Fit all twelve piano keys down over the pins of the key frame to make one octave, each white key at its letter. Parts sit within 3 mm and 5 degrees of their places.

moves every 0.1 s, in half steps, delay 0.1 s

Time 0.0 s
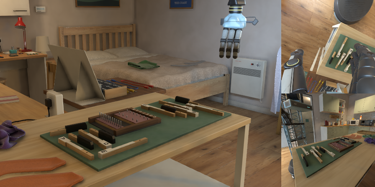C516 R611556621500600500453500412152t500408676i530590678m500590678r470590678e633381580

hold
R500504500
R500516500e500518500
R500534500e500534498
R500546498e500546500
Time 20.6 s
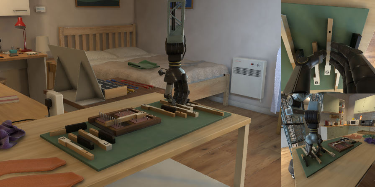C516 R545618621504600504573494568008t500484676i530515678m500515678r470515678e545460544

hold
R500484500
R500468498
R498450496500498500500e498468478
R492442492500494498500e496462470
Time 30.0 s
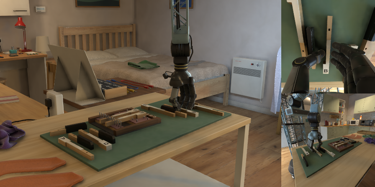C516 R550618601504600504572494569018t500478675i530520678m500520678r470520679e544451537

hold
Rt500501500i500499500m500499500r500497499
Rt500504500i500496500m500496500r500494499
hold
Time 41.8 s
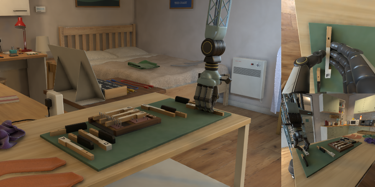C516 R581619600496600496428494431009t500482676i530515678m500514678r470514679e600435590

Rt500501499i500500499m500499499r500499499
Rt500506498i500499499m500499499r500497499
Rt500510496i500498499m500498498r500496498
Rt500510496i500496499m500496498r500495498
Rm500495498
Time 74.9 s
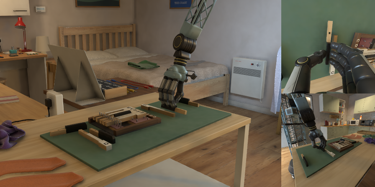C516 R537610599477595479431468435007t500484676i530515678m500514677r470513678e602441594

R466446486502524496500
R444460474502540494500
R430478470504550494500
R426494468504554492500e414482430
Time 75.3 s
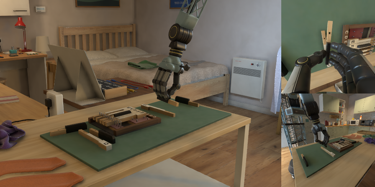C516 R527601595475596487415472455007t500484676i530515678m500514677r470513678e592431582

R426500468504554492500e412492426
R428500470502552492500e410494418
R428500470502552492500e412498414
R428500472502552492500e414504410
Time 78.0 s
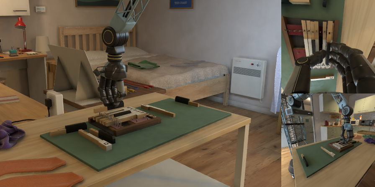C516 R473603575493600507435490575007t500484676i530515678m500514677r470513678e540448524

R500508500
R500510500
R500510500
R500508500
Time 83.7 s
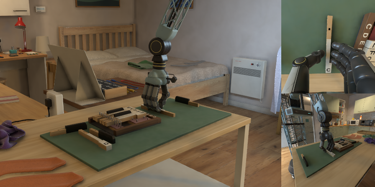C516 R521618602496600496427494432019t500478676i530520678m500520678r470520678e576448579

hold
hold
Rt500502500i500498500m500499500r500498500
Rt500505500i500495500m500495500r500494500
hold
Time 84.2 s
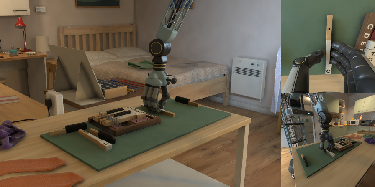C516 R521619602496600496427494432018t500478676i530519678m500519678r470519678e575449579

Rt500505500i500495500m500495500r500494500
Rt500502500i500495500m500495500r500494500
Rt500501500i500499500m500499500r500498499
Rt500505498i500499499m500499499r500498498
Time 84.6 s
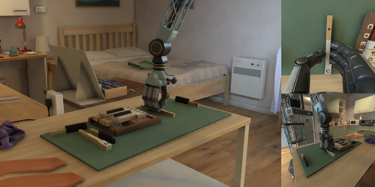C516 R521619602496600496427494432010t500481677i530514679m500514678r470514679e575449579

Rt500509496i500497498m500498498r500496497
Rt500511495i500495498m500496498r500495498
Rt500510496
hold
Rr500494498
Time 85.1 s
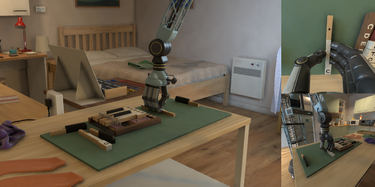C516 R521619602496600496427494432009t500483675i530515678m500515678r470514678e575449579

hold
R500496500
R500484500
R500468500
R500450498500502500500
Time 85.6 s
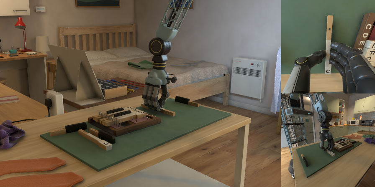C516 R521616602496600496427494432009t500483675i530515678m500515678r470514678e576446578

R496438490500510500500
R484444466500530500500
R472460442500550500500
R464480422498568500500
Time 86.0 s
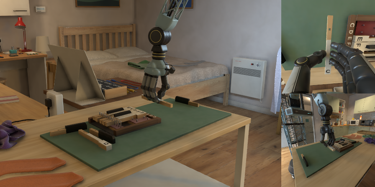C516 R518604595494600497414494449009t500483675i530515678m500515678r470514678e574435570

R460492412498578500500
R460500410500580500500
R460500410500578500500
R460500412500576500500e434492384
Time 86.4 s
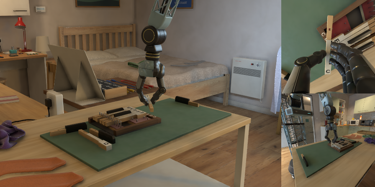C516 R510604578493600500400493499009t500483675i530515678m500515678r470514678e563432555

R462502416500572500500e436498380
R462506418502570500500e444506384
R464508422502568500500
R468508430500562500500
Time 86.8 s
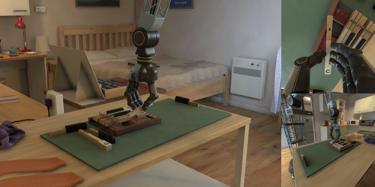C516 R501605558494600504418492557009t500483675i530515678m500515678r470514678e547432525

R474506442500550500500
R484504464502530500500
R492502482502514500500
R498502494500506500500
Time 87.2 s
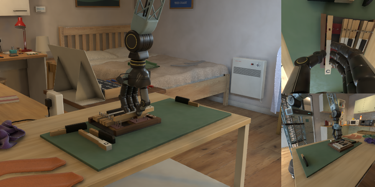C516 R497605550495600506435492575009t500483675i530515678m500515678r470514678e543434513

hold
hold
hold
hold
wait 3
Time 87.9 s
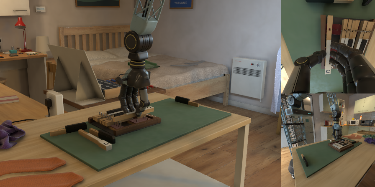C516 R497606550495600506436492577009t500483675i530515678m500515678r470514678e543434512

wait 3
R502502500502498502500
R502506500t500509497i500494498r500495499
R500508500
R500508500
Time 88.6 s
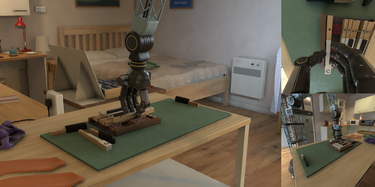C516 R497607550494600507436491576009t500483676i530514678m500515678r470514679e542435512

R500508500
R500508500
R500510500
R500510500
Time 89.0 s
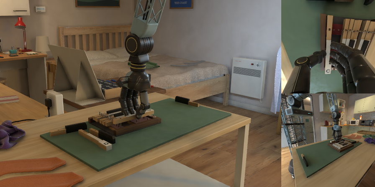C516 R497609550494600507436491576009t500483676i530514678m500515678r470514679e542436512

R500510502
R502510502
R502510500
R500508500
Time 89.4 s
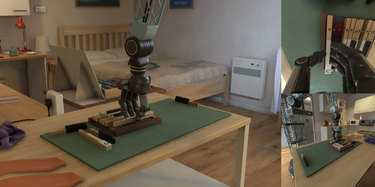C516 R497611550494600507436491576009t500483676i530514678m500515678r470514679e541438513

R500508500t500506497i500496498m500497499r500496498
Rt500502500i500499500m500499500r500499500
Rt500499500i500501500m500501500r500501500
hold
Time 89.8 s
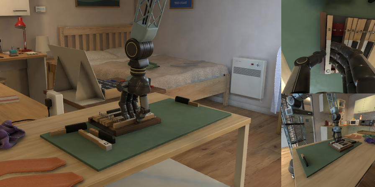C516 R497612550494600507436491576010t500482676i530515678m500515678r470515679e541439513

Rt500499500i500501500m500501500r500501500
Ri500501500m500501500r500501500
Rt500497500i500503500m500504500r500503500
Ri500503500m500503500r500503500
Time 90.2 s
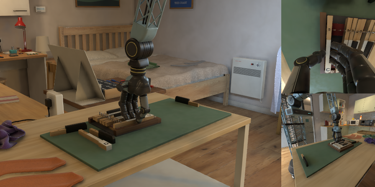C516 R497612550494600507436491576014t500480676i530517678m500517678r470517679e541439513

Ri500503500r500504500
Rm500501500r500503499
hold
hold
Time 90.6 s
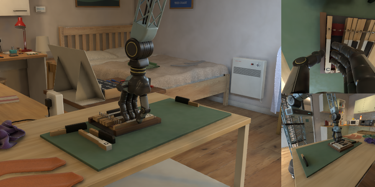C516 R497612550494600507436491576018t500478676i530520678m500519678r470520678e541439513

hold
R500492500t500501500i500499500m500499500r500498500
R500482500
R500472498500502500500
R496468494500508500500
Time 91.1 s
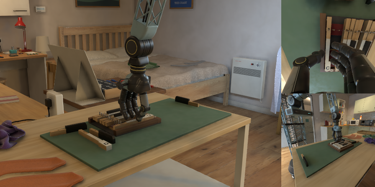C516 R497609550494600507436491576017t500479676i530519678m500519678r470519678e542436512

R482470480500528498500
R468478466500548498500
R458490452500564498500
R452496448498574500500
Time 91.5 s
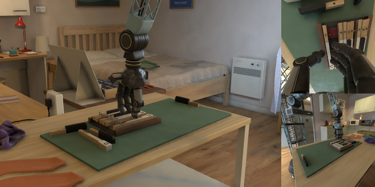C516 R491604543497600508464492593017t500479676i530519678m500519678r470519678e539437497

R450500446498578500500
R450502446500578500500
R450506446500578498500
R452510448500576500500e488568412
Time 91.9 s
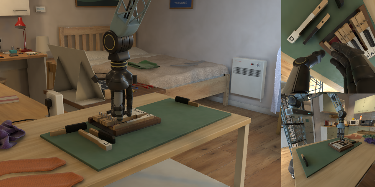C516 R481604533501600507515493599017t500479676i530519678m500518678r470519678e536444481

R452516452500574500500e490572424
R458522454498566502500e492564448
R466524464500554502500e494550470
R478518478500536502500e496534482
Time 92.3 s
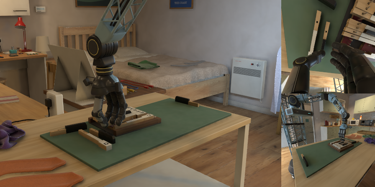C516 R471608522504600505563494578016t500479676i530519678m500518678r470519678e534459466

R488508488500520502500e498516492
R496502496e500504496
hold
R500500500
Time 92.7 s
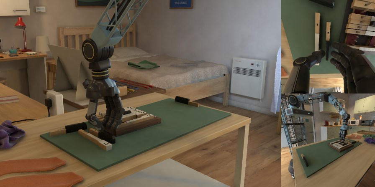C516 R469610520504600505572494569016t500479676i530519678m500518678r470519678e534464463

hold
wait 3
R500504500500502500500
R498512498
R498520498
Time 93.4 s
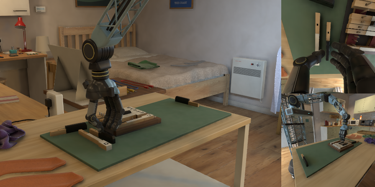C516 R469611520504600504573494568016t500479676i530519678m500518678r470519678e534465463

R500526500
R502524502
R500516500
hold
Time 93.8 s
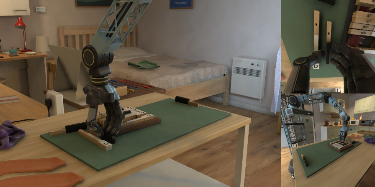C516 R469616520504600504573494568016t500479676i530519678m500518678r470519678e533468464

hold
Rt500502500i500498500m500499500r500499500
Rt500506500i500495500m500496500r500495500
Ri500495500m500496500
Rt500506500i500494500m500495500r500495500
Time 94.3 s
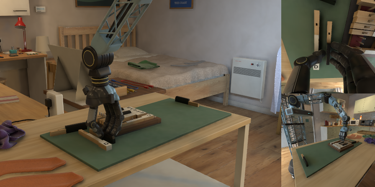C516 R469616520504600504573494568010t500483676i530515678m500516678r470515678e533468464

Rt500501500i500498500m500495500r500499500
Rt500503499i500498499m500499500
Rt500506497i500497498m500499499r500497499
Rt500510496i500495498m500497498r500495498
Rt500511496m500496498r500494498
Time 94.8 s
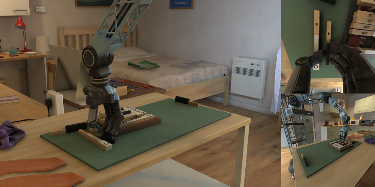C516 R469616520504600504573494568008t500484676i530514678m500515678r470515678e533468464

Ri500495498m500495498
Rt500510496
Ri500494498r500494498
hold
R502498500
R502484500
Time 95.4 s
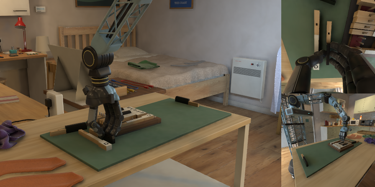C516 R469616520504600504573494568007t500485676i530514678m500514678r470515678e533468464

R500466502
R500448504498498500500
R502440510500492500500
R506444532500472500500
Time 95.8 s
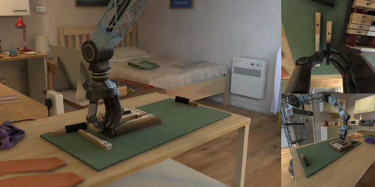C516 R469608520504600504572495569007t500485676i530514678m500514678r470515678e534460464

R510458554500452498500
R512478576500438498500e498472556
R512492582500428500500
R514500586502424500500
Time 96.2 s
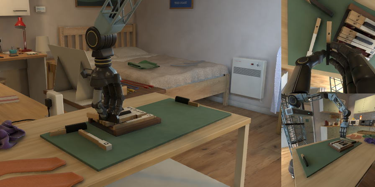C516 R471600533503600506541494591007t500485676i530514678m500514678r470514678e534452475

R516500588502424500500
R516500588500424500500
R516502588500424500500
R514504588500424502500
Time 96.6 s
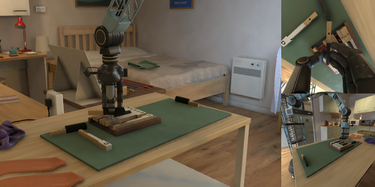C516 R474601549500600507491493599007t500485676i530514678m500514678r470514678e535449490

R514508578500432502500
R512508564500444502500
R508506542500462502500
R502502522500482502500
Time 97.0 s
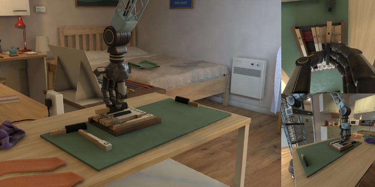C516 R477602567495600506441492580007t500485676i530514678m500514678r470514678e538446514

R500500508502494500500
hold
R500500500500500500500
hold
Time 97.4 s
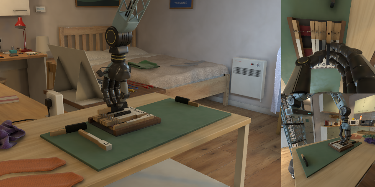C516 R477603569495600506436492577007t500485676i530514678m500514678r470514678e538446515

R502498500
hold
hold
hold
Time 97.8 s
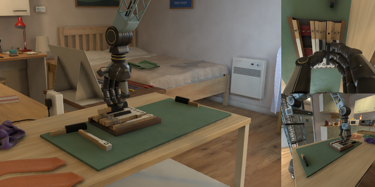C516 R477603569495600506437492577007t500485676i530514678m500514678r470514678e538446515

hold
R500500500
R500502500
R500506500500500498500
R500508500
R498508500
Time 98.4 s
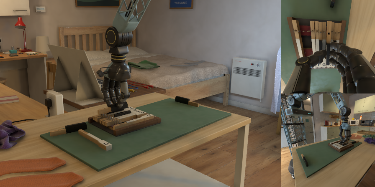C516 R477603569496600506436492577007t500485676i530514678m500514678r470514678e538447515

R500506500498502502500e498506502
R502508500496502504500
R504508502496500504500
R504508502496500504500
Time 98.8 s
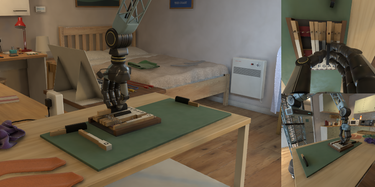C516 R477605569494600505437493577007t500485676i530514678m500514678r470514678e538448517

R502508502496500506500
R502508502496500506500t500508497i500495499
R502506502t500504499i500498499m500498499r500497499
Rt500499500i500500499m500501500r500501500
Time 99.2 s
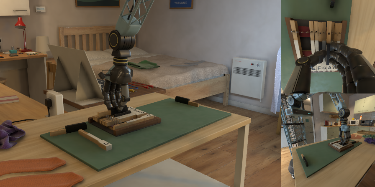C516 R478607569491600502438493578007t500485676i530514679m500514678r470514678e539448521

Ri500501500
Ri500501500m500501500r500501500
Rt500499500i500501500m500501500r500501500
Rt500498500i500502500m500502500r500502500
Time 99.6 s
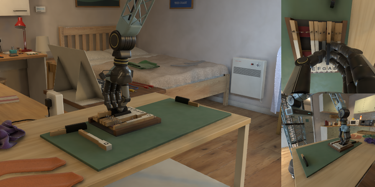C516 R478607569490600502437493578010t500483676i530516678m500516678r470516678e539448521

Rt500496500i500503500m500504500r500503500
Ri500503500m500502500
hold
hold
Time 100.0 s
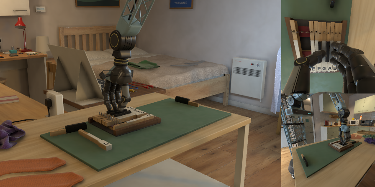C516 R478607569490600502437493578016t500480676i530518678m500519678r470519679e539448521

Rt500498500
hold
Rt500498500
Rt500497500
hold
R500498500t500496500i500501500m500501500r500501500
R500494500
R500492496
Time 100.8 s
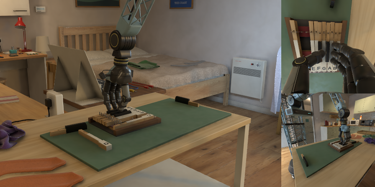C516 R477607569490600502437493578018t500478675i530519678m500519678r470520679e539448521

R498490494500504500500t500499501
R490488476500522498500t500501501
R480490452500544498500t500502500
R470494430500558498500
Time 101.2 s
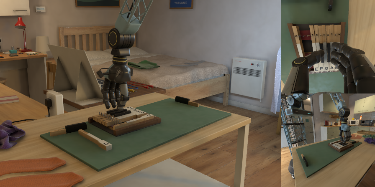C516 R475605564491600503451493587020t500477676i530520678m500520678r470520679e538447513

R466498424502566496500
R466500422502568496500
R464502422500568496500
R466502424500568496500
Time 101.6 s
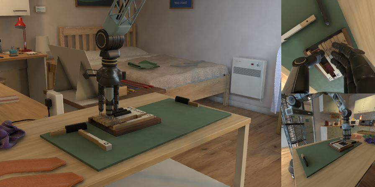C516 R468604547496600506500494600019t500477676i530520678m500520678r470520679e533453490

R466504424500570496500e492552402
R466510418500574496500e494574390
R462518414500576498500e498596386
R464522422500568498500e502588414
